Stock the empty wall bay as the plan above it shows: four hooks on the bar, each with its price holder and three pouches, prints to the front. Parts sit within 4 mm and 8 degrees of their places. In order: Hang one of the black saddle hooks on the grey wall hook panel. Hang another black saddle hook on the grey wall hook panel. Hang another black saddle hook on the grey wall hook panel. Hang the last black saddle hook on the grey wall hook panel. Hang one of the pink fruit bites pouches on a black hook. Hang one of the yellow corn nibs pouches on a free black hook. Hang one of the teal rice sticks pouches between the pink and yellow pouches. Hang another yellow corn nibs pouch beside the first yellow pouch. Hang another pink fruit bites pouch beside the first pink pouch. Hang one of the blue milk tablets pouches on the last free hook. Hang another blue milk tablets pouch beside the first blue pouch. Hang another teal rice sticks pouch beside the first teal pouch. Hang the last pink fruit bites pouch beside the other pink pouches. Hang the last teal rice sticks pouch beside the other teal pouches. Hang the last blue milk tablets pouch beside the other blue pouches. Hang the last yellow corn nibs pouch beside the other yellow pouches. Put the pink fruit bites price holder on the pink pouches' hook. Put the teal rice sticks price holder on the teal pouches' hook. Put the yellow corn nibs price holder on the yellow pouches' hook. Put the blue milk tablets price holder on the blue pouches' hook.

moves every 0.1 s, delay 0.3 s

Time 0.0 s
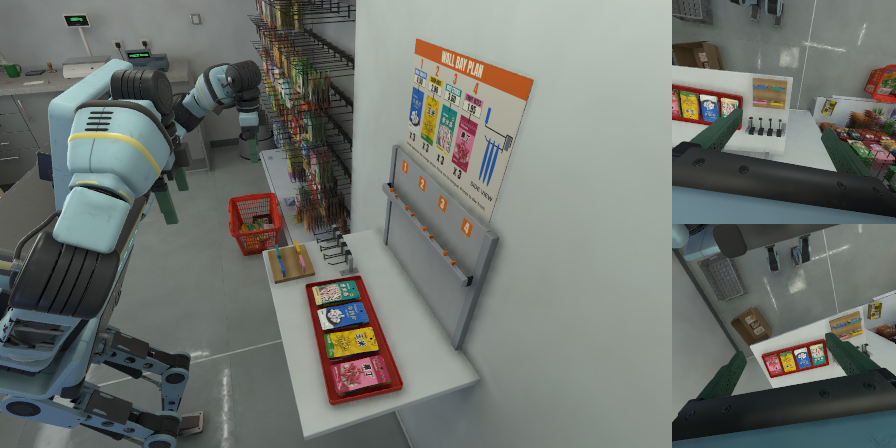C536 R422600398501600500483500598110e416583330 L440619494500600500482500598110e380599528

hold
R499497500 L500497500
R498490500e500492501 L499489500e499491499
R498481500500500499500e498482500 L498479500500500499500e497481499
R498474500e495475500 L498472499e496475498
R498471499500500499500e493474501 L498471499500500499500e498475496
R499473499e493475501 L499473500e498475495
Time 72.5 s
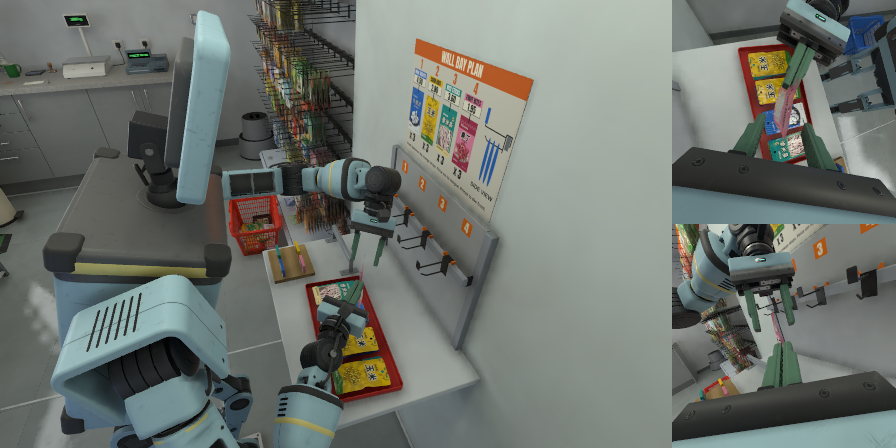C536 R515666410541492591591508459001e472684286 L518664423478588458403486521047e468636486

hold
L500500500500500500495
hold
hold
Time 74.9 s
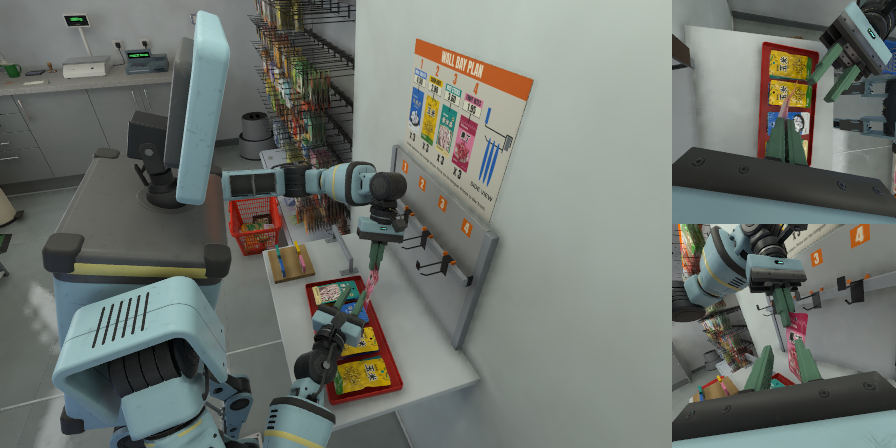C536 R514665403543490590590503457030e467684281 L525665418487592464402482488002e471633481

L519502496505476500500
L514502498504483500500
L509500498502491499500e503503492
L507499498501494499500e502525482
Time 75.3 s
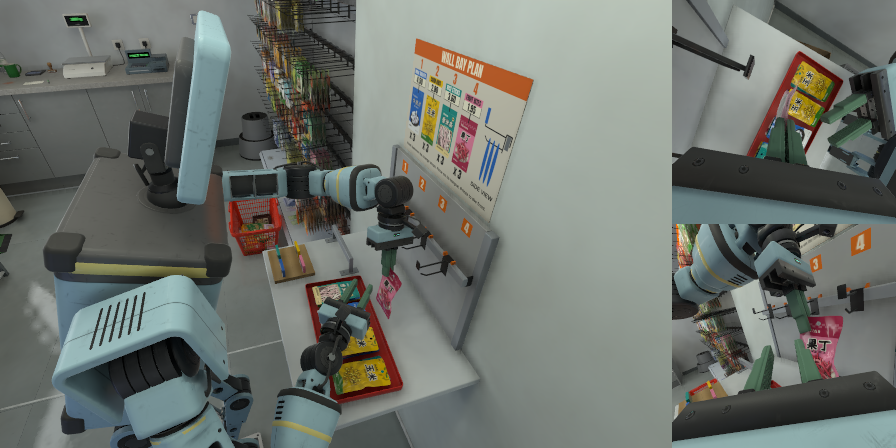C536 R518664407545488589589500455030e470685285 L534666414498596470415483451002e474631475

L506501501501493500500e501537475
L505503502502492501500e500529477
L506501502502493500500e500517481
L507500501502493499500e500513481
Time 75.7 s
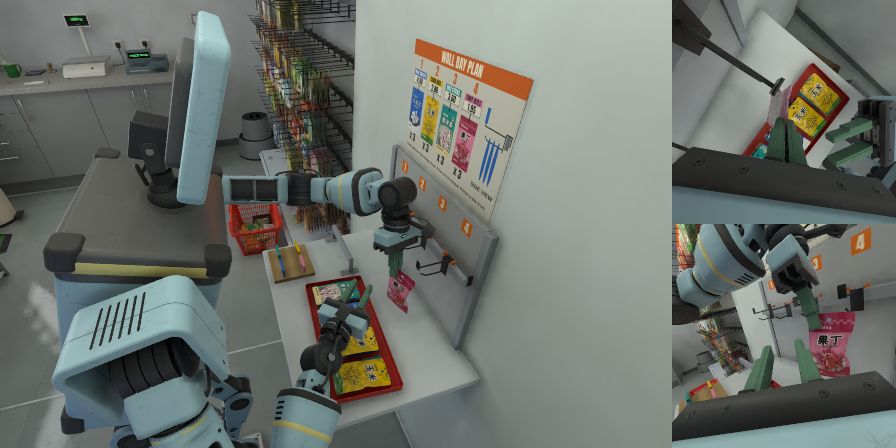C536 R517664407545488589589500455030e470685285 L538666414503596473423485438002e476634470

L506501501501494500500e500510485
R500500500 Le500505492
hold
hold
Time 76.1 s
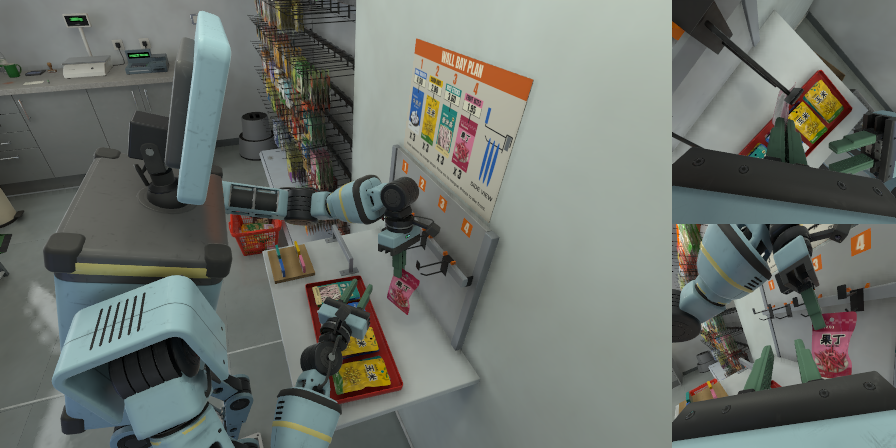C536 R517664407545488589589500455030e470685285 L541666414505597476430486429002e476644461

hold
hold
hold
hold
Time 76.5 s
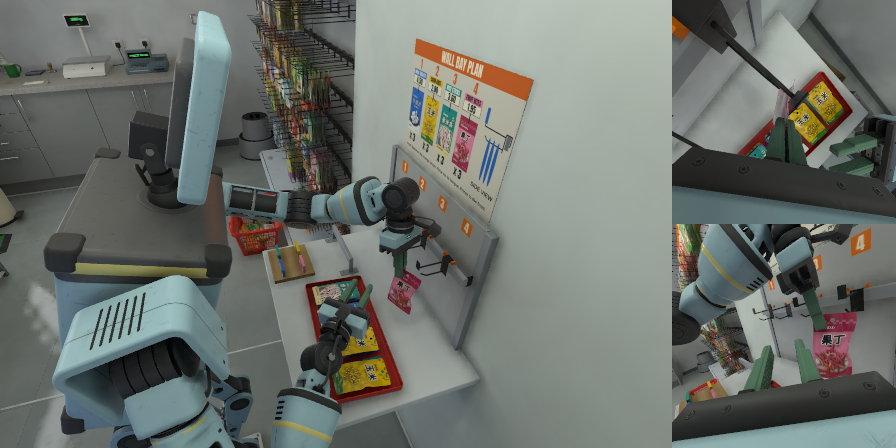C536 R517664407545488589589500455030e470685285 L541667415505597476432486428002e476645458

L502498499500504500500
L504495498499509499500
L506491496498516499500
L508490495497520499500
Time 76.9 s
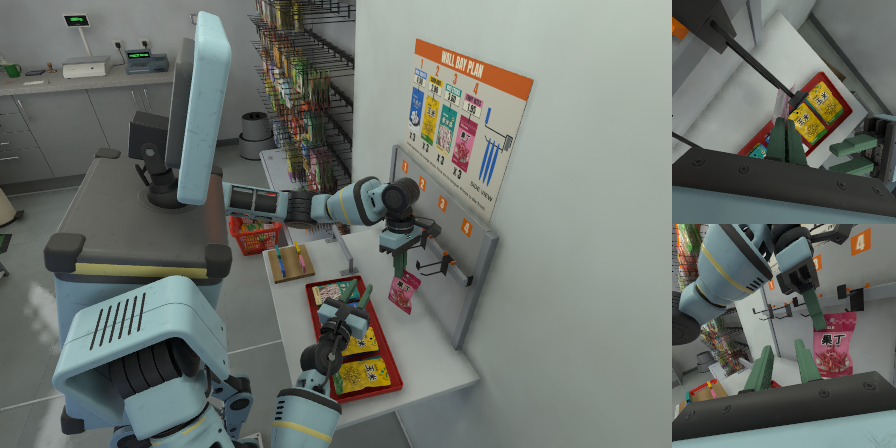C536 R517664407545488589589500455030e470685285 L541667415505597476431486429002e476645458

L507491495497517499500
L505494497498512499500
L503496499499506499500
hold
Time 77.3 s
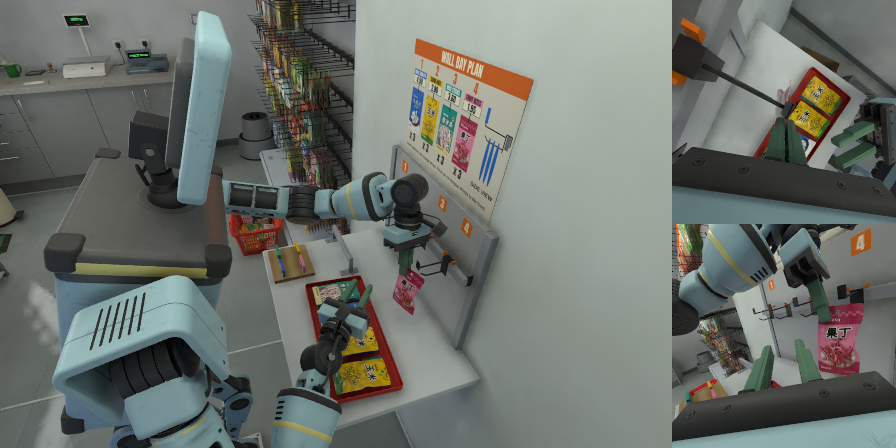C536 R517664407545488589589500455030e470685285 L544663413500596472416485448002e478639456

hold
hold
hold
hold
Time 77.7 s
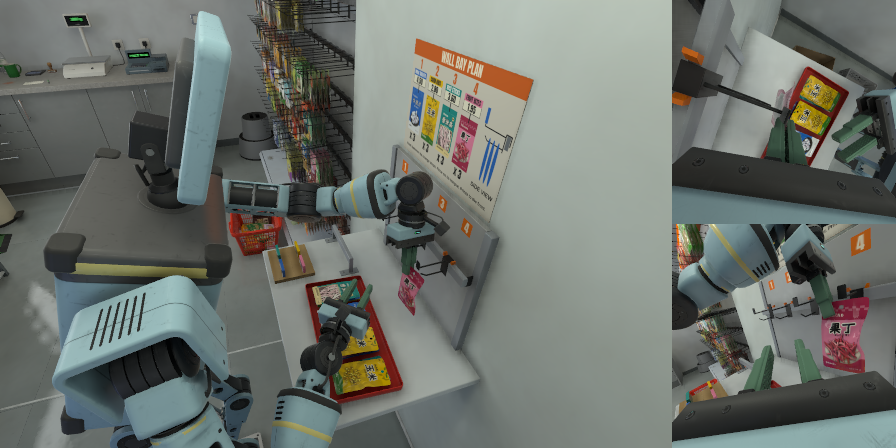C536 R517664407545488589589500455030e470685285 L545662412499596471412485455002e479636454

hold
hold
hold
hold
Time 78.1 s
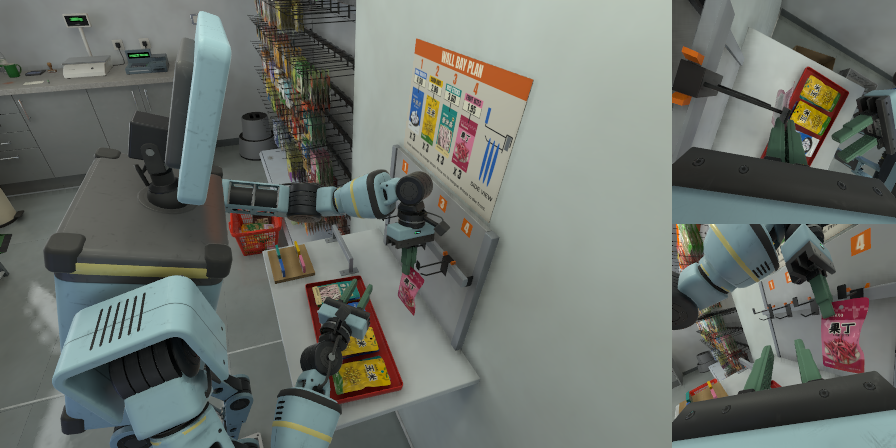C536 R517664407545488589589500455030e470685285 L545662412499596471412485455002e479636454

hold
hold
hold
L502501501500501500500
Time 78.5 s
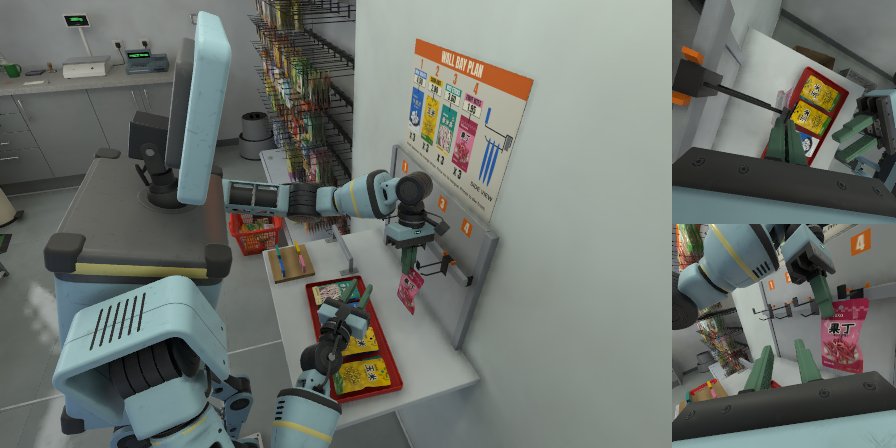C536 R517664407545488589589500455030e470685285 L545662412499596471412485455002e479636454

L505501502
L508502502
L510502503
L509503504
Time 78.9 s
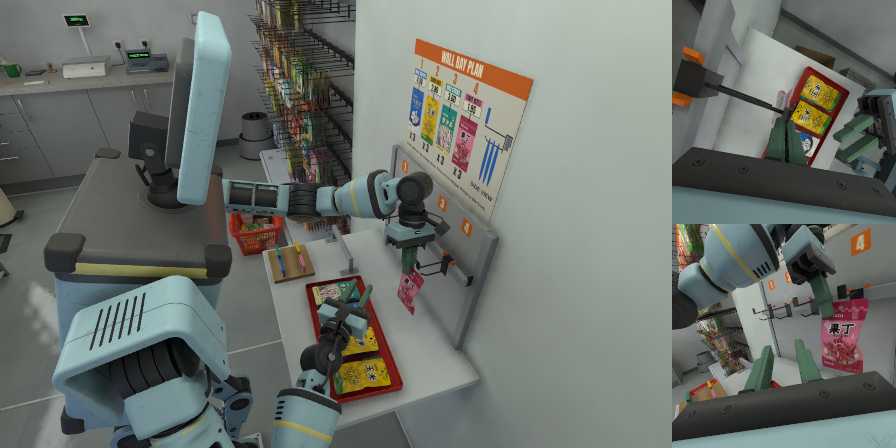C536 R517664407545488589589500455030e470685285 L546662413498596471412485455002e479635454

L507502503
L506503503
L506503503
L505504502
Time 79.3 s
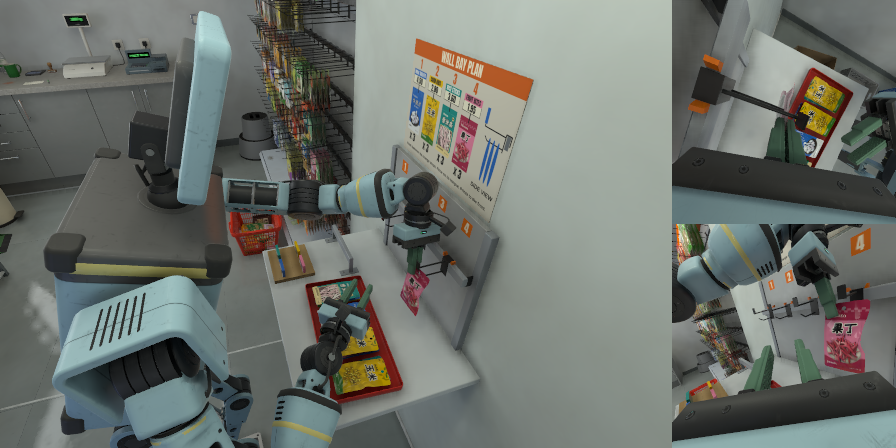C536 R517664406545488589589500455030e470685285 L549663414498596471412485455002e480632451

L505503502
L505503502
L503502500
L501501500
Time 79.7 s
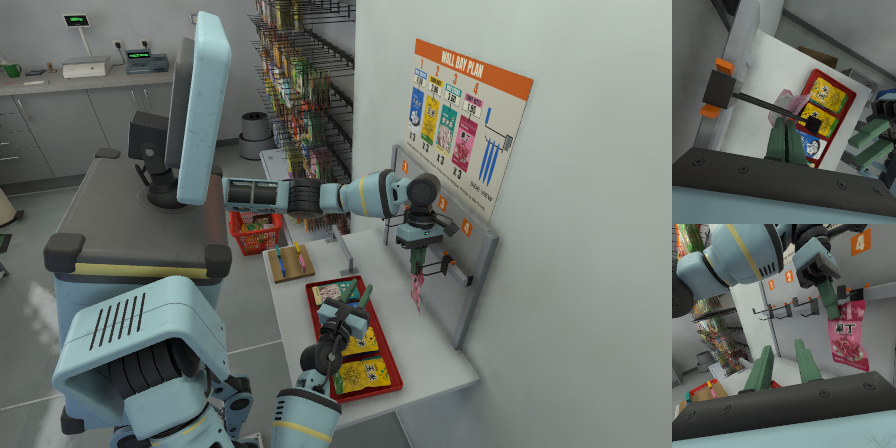C536 R517664406545488589589500455030e470685285 L552665415498596471412485455002e480630450

hold
hold
hold
hold
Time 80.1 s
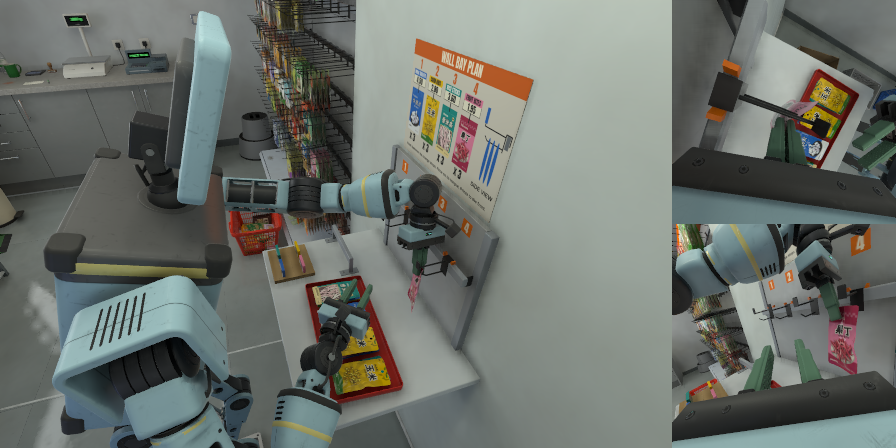C536 R517664407545488589589500455030e470685285 L553665415498596471412485455002e480628448

hold
hold
L499499499
L497498499
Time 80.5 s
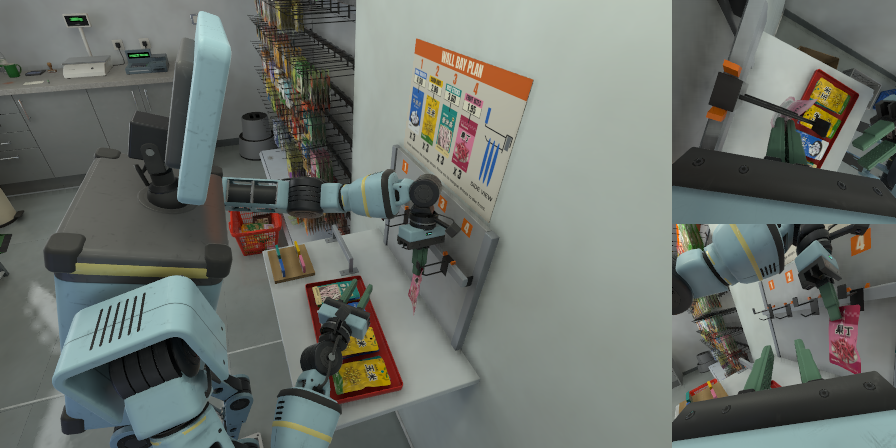C536 R517664407545488589589500455030e470685285 L553665415498596471412485455002e480628448

L494496498
L492495497500499501500
L489496496
L486499496500498500500
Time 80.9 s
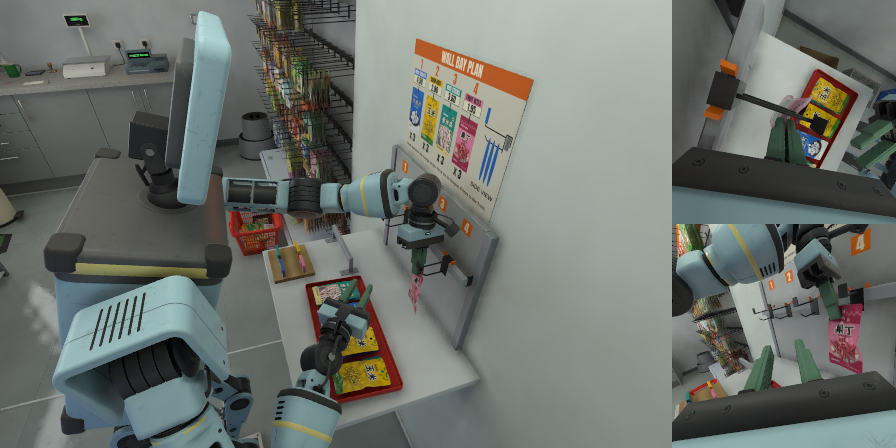C536 R517664406545488589589500455030e470685285 L552665415498596471412485455002e480629449

L486503498501493500500
L486505500501488501500
L488506502502484502500
L490506503503483501500e494515511
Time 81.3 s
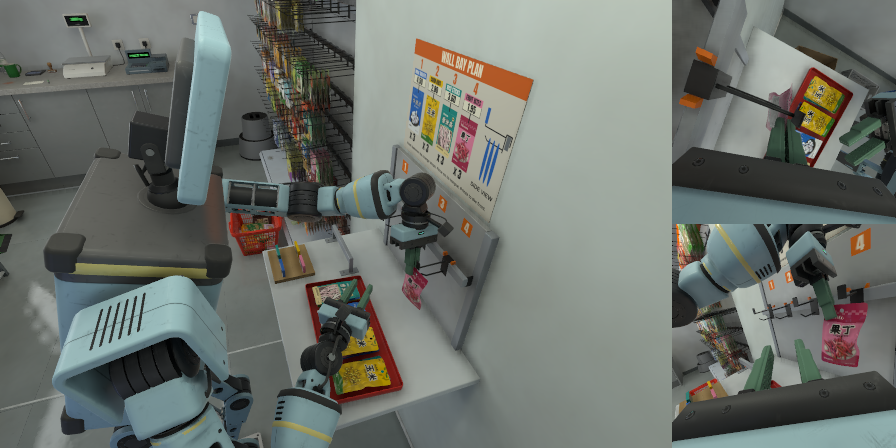C536 R517664406545488589589500455030e470685285 L547663413499596471413485452002e479634453

L492504503502486501500
L494503502501490501500
L497502501
L499501500500498500500
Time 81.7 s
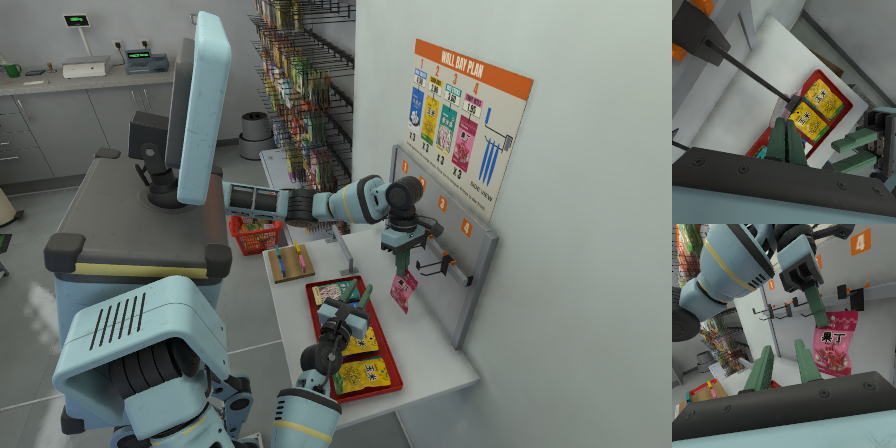C536 R517664406545488589589500455030e470685285 L542666414504597475427486433002e477643457

hold
hold
hold
hold
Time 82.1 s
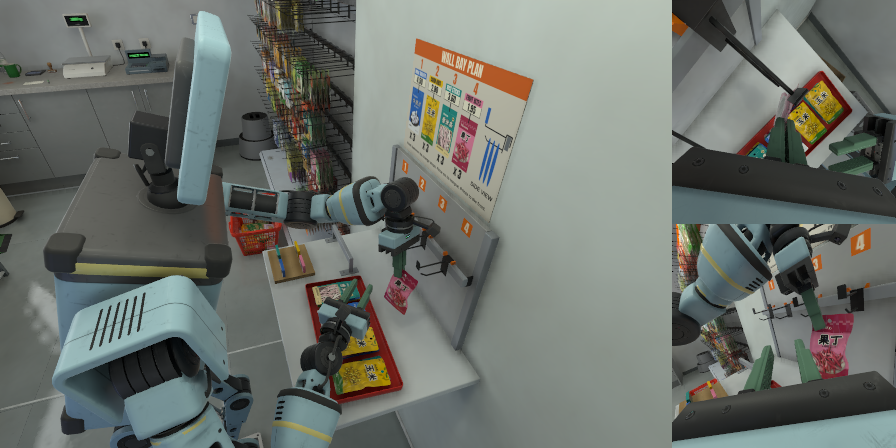C536 R517664406545488589589500455030e470685285 L541666415505597476432486428002e476645459

hold
hold
hold
L502498498500503500500
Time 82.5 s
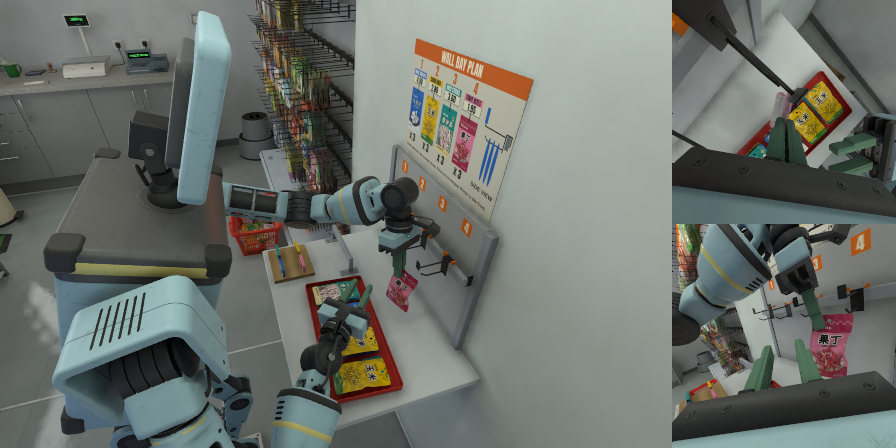C536 R517664407545488589589500455030e470685285 L541666415505597476432486428002e476645459

L505495496499507500500
L508491494499512499500
L510490494498514499500
L508491494498513499500
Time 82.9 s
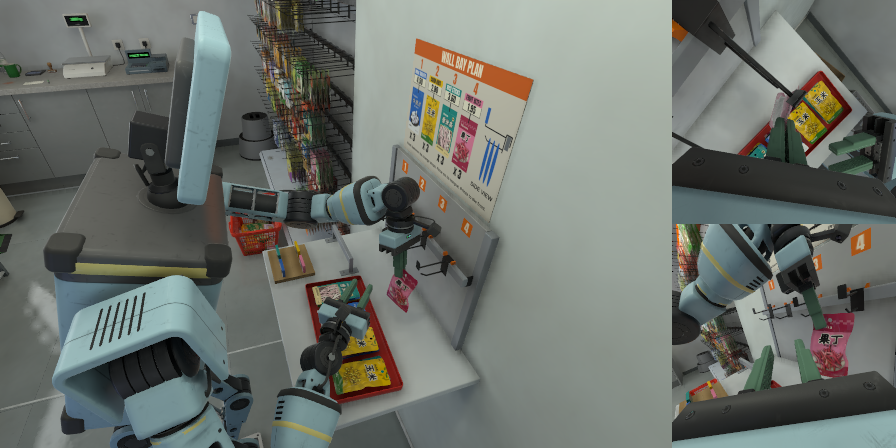C536 R517664407545488589589500455030e470685285 L541666414504597475429486431002e476645459

L506494496499509499500
L503496498499505499500
hold
L500500500500500500500
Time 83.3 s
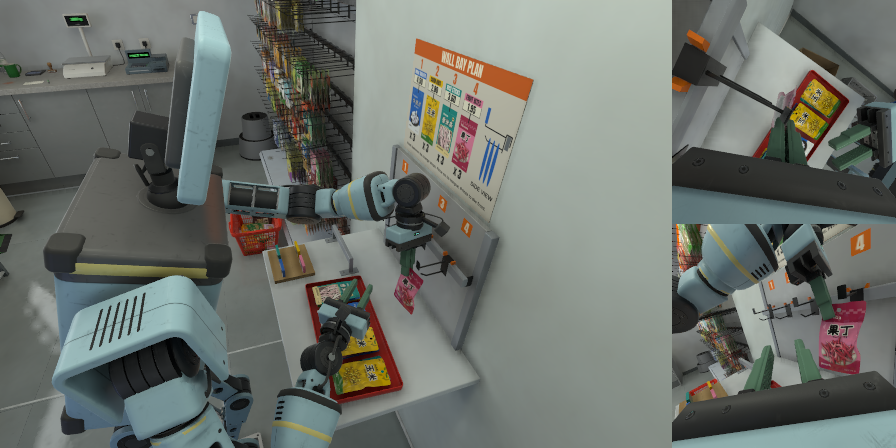C536 R517664406545488589589500455030e470685285 L545662412501596472418485445002e478638454

hold
hold
hold
hold
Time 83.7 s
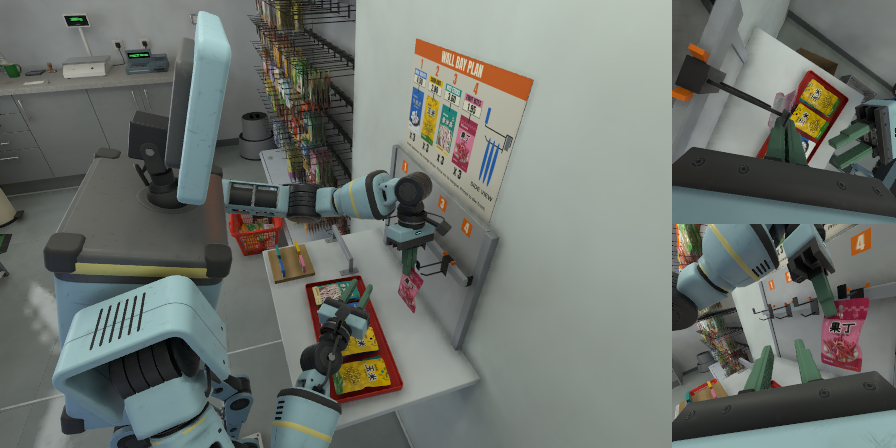C536 R517664407545488589589500455030e470685285 L546661411500596472416485447002e479636454

hold
hold
hold
hold
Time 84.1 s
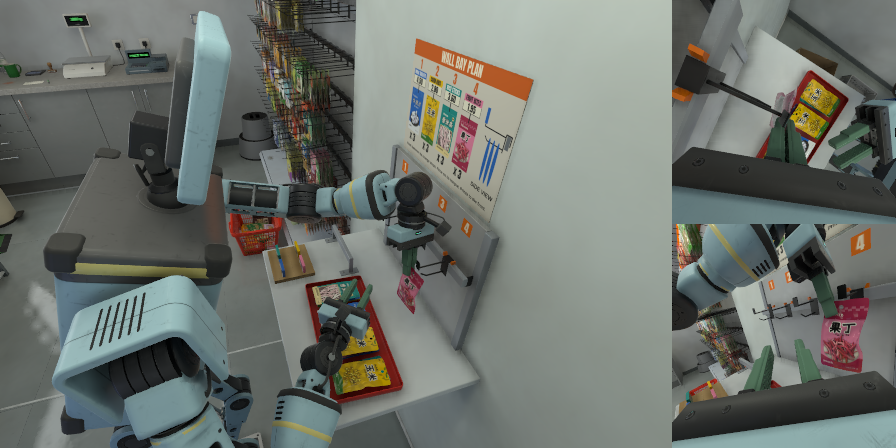C536 R517664407545488589589500455030e470685285 L546661411500596472416485447002e479636453

hold
L502501501
L505501502
L508501502
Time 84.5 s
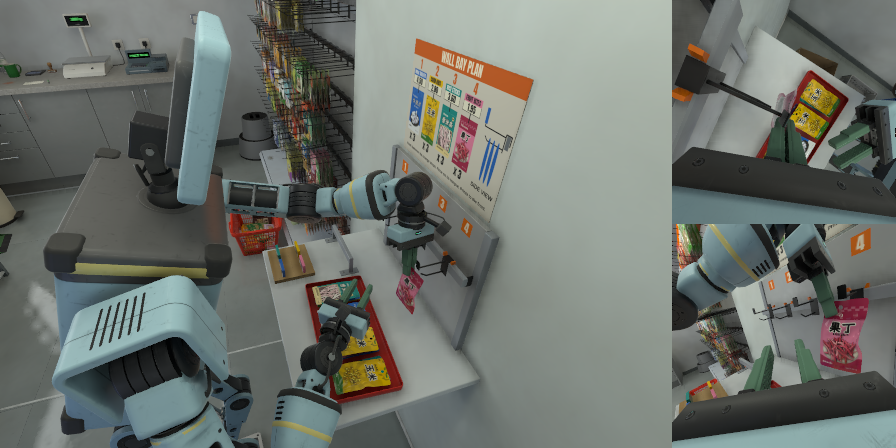C536 R517664407545488589589500455030e470685285 L546661411500596472416485447002e479636453

L509502503
L509502503
L508503503
L507502503
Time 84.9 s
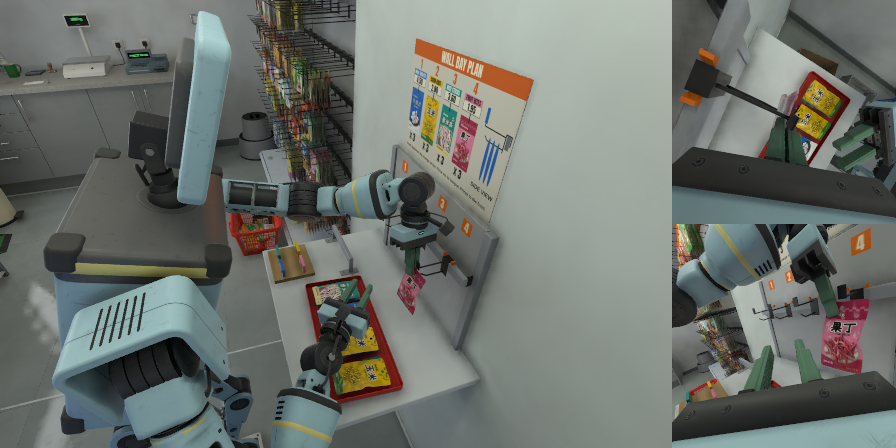C536 R517664407545488589589500455030e470685285 L548662412500596472416485447002e479634452

L506502503
L505502502
L505503502
L505503502
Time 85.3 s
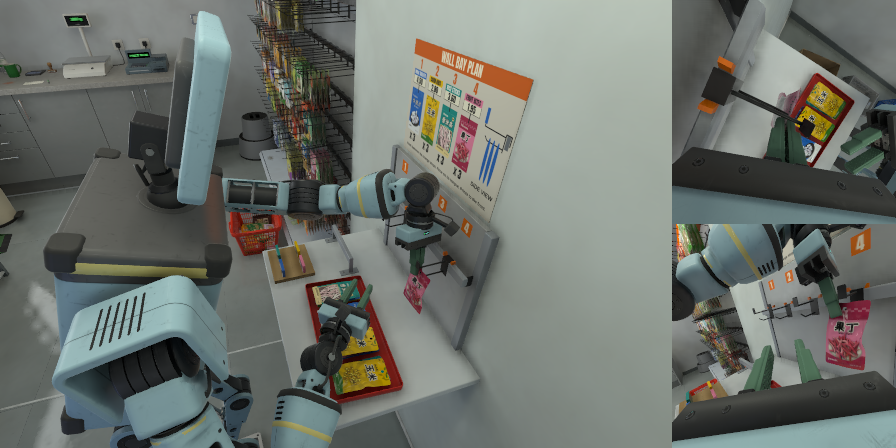C536 R517664406545488589589500455030e470685285 L551663413500596472416485448002e480631450

L505503503
L504503503501499500500
L504503503
hold
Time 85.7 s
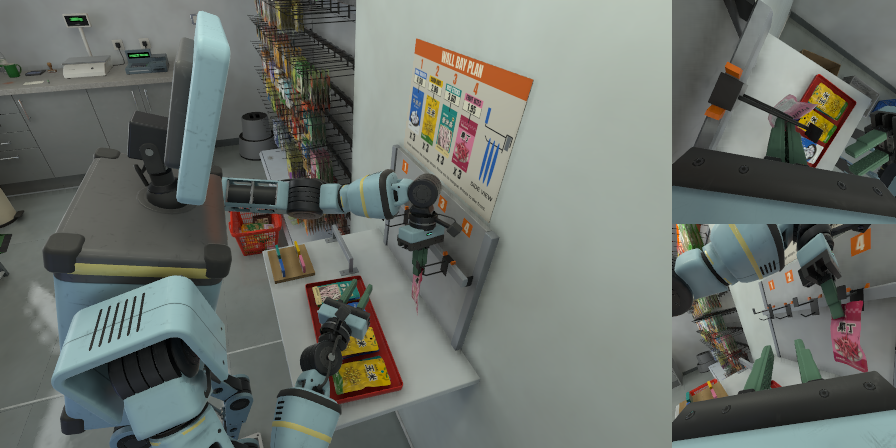C536 R517664406545488589589500455030e470685285 L553664414500596472416485448002e480629448

L502501501
hold
hold
hold
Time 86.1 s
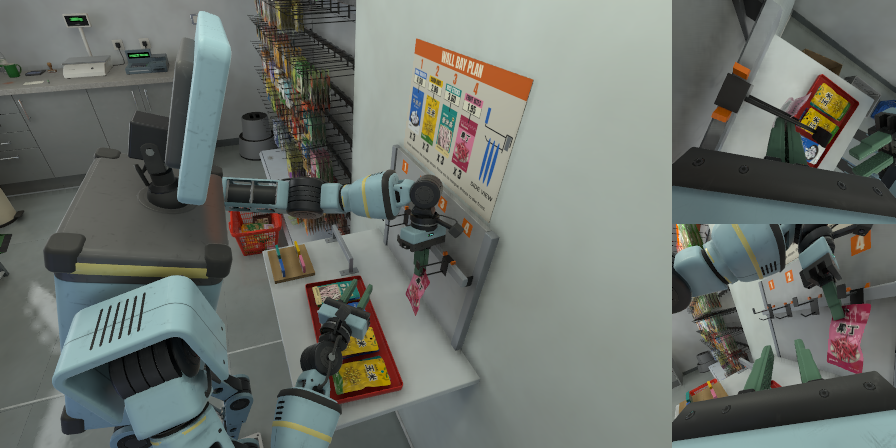C536 R517664407545488589589500455030e470685285 L554665414500596472416485447002e480628447

hold
hold
hold
hold
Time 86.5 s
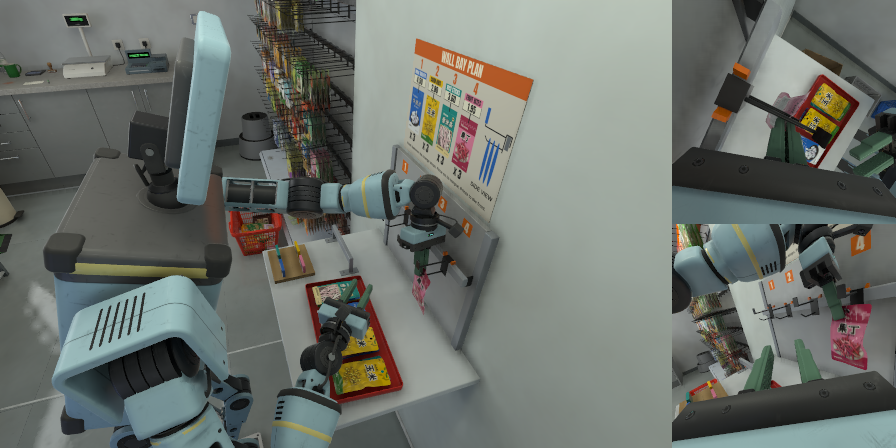C536 R517664407545488589589500455030e470685285 L554665414500596473416485447002e481628447

hold
hold
hold
hold
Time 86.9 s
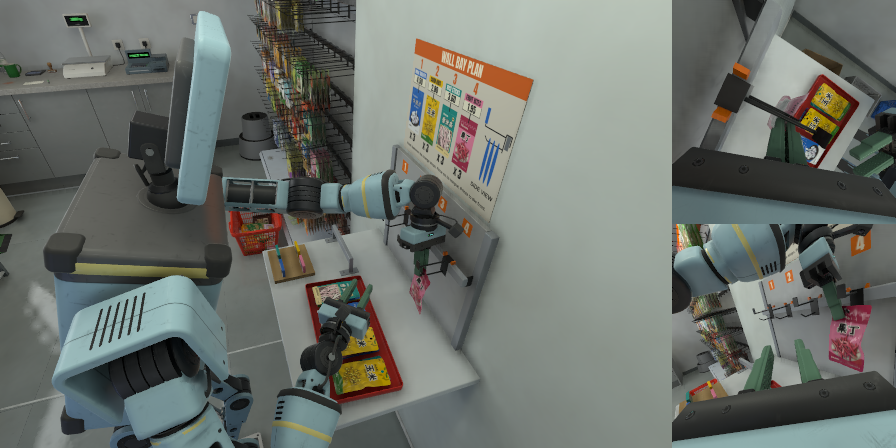C536 R517664407545488589589500455030e470685285 L554665414500596473416485447002e480628447

R501505495495501507495 L503501501501501496500
R502510489489501516500 L507502502502502492500
R504516483483502525500e536457477 L511502503503504490500
R505522478479504531500e537452480 L514501504504505488500
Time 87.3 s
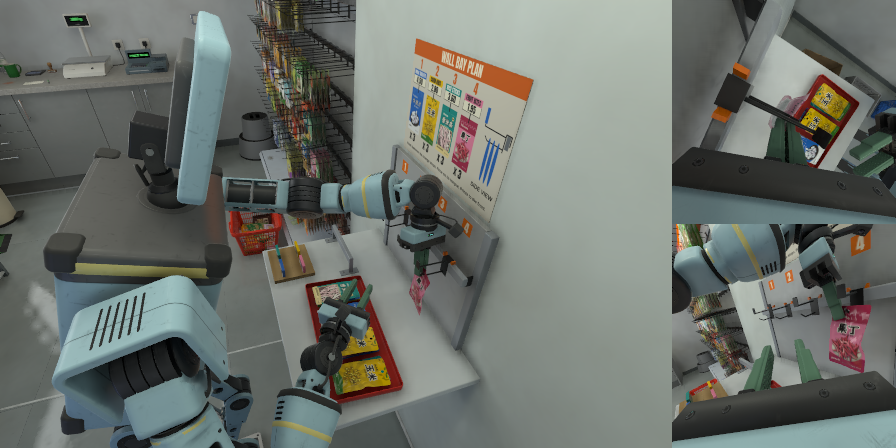C536 R517664406545490589589501455030e470685285 L554665414501596473416486447002e480628447

R504528474475506536500e536454489 L517500506505507486500
R503534470472510539500 L517501506505510486500
R501538468469514540500 L515499505504511487500
R500541468467518539500 L512498503503508490500
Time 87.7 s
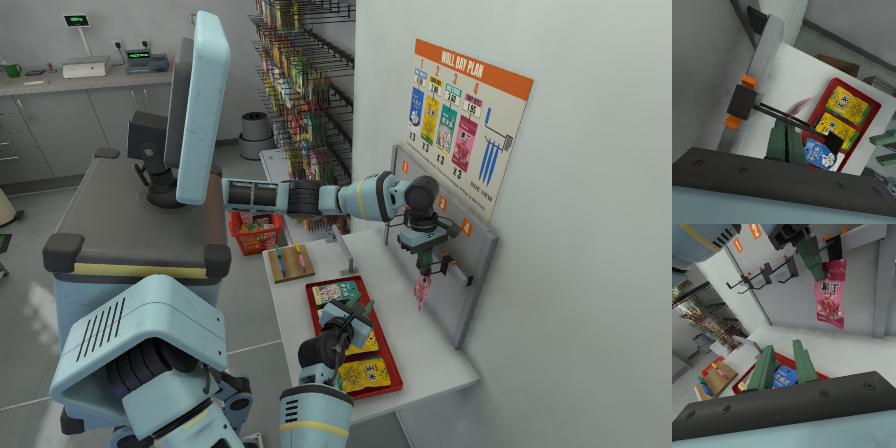C536 R519672398545531584583522448025e483669277 L559666416515596477412502453002e480631450

R499543469465520536500 L507499502502505494510
R500545469464522532500 L502500500501502498506
R499540473467521525500 L499501500500500499507
R499530480474516518500 L498501499500500500500
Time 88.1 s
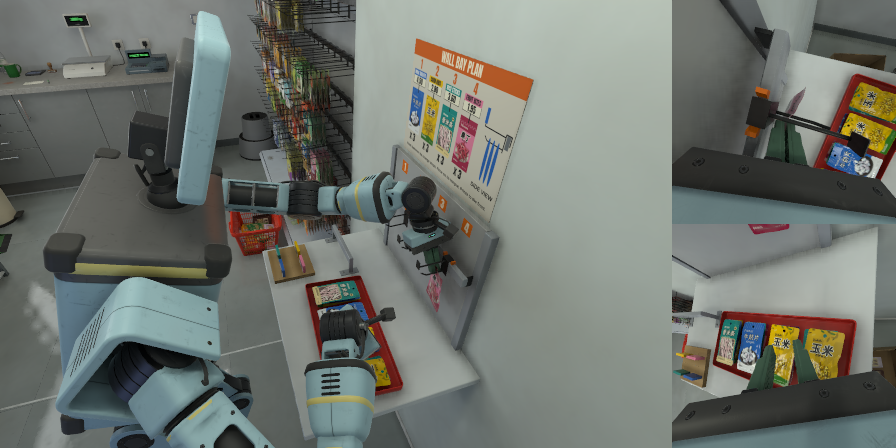C536 R519687386529579554556532423025e496658281 L564666418527594480408518465002e479633453

R500518489484510510500 L498501499500500500510
R500508496493504504500 L498501499
L498499500
L498495501
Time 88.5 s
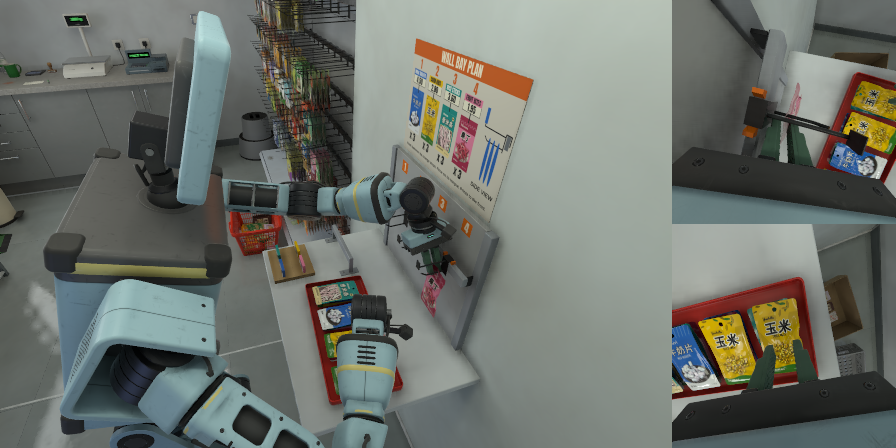C536 R519704374502600503521502402025e504659296 L564666417528594480408520467015e479635454

L497488503
L495481504
L494481504
L495487503
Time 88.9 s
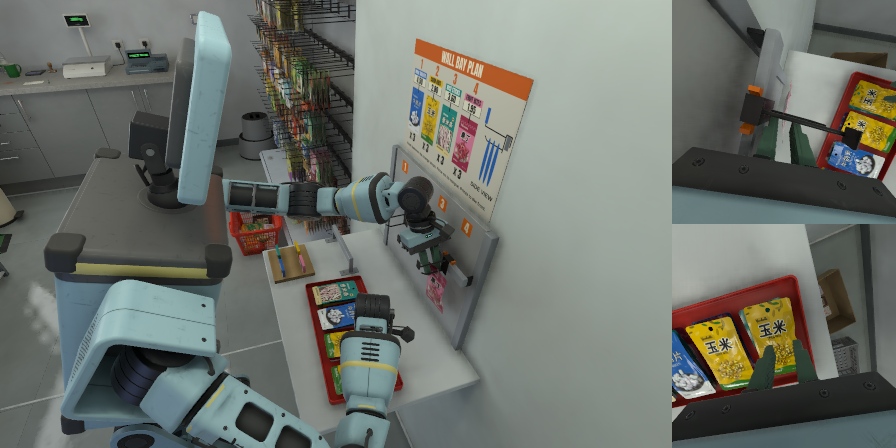C536 R519705373500600499519499402025e504659298 L563665417528594480408520467017e479636455

L497492501
hold
hold
hold
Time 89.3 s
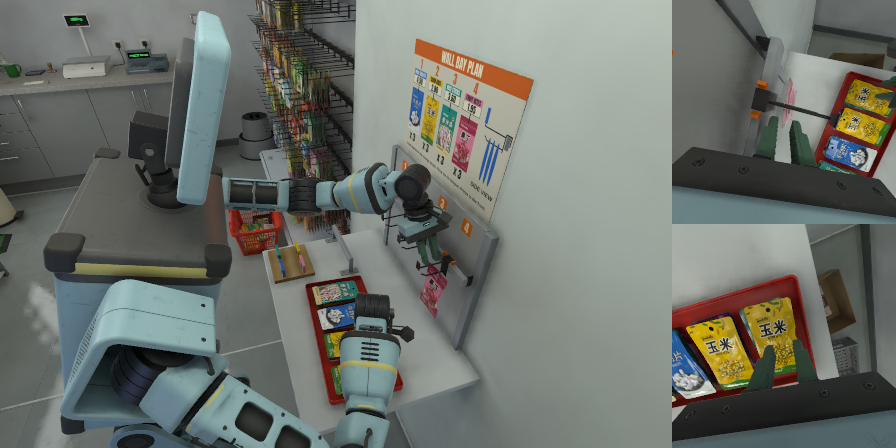C536 R519705374500600500519500402025e504659298 L561658419528594480408521466017e479634457

hold
hold
hold
R501504499503500501500
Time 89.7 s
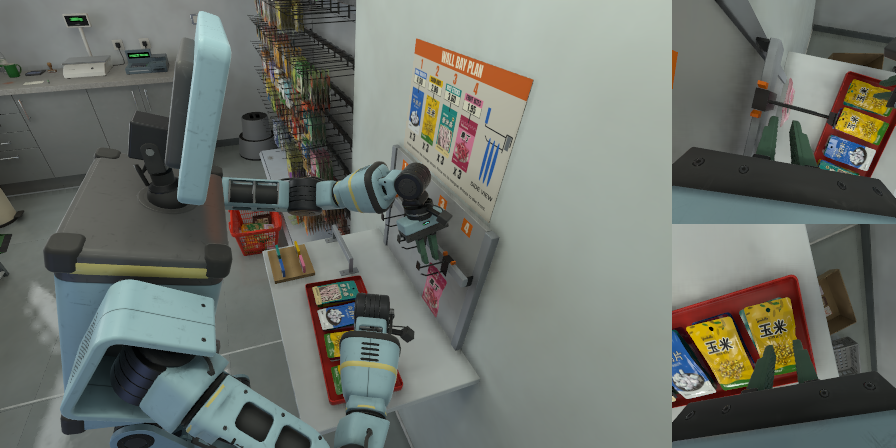C536 R519705374500600500519500402025e504659298 L560657419528594480408521466017e479633457

R501508497506501501500
R501513494510501502500
R501515494513500502500
R501514494511500501500
